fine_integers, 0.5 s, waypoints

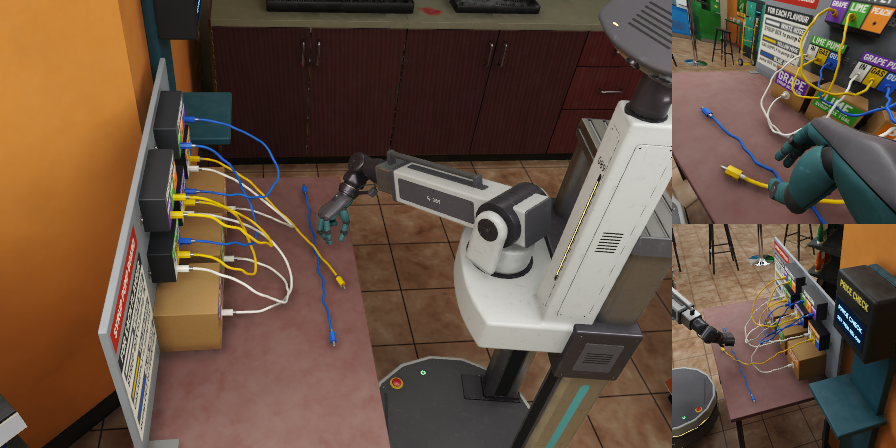R 450 -245 862, -13 33 -94, 88 46 5, 24, tips 15 28 122, 24 67 123, 7 67 123, -9 32 78, -18 32 70. Base. Camera 470 1074 2095, -1 -75 -66, -100 -4 6
45000,-24481,86177,-14588,-24381,-3210,2367,1514,2813,12200,2384,6698,12314,653,6663,12304,-913,3174,7832,-1834,3241,6999,0,0,0

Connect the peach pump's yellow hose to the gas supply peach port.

43827,-19412,80613,-13501,-25885,-3565,2354,1481,2750,12213,2405,6662,12329,651,6657,12306,-907,3107,7684,-1801,3274,7082,-4,12,-1
